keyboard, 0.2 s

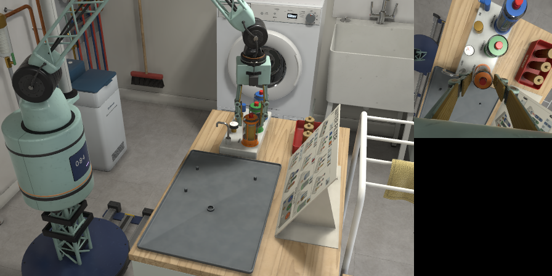R 153 887 1459, 0 100 0, 100 0 -3, 68. Base. Camera 1035, -1 55 83, 100 2 0

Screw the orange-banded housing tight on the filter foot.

> q7 x20
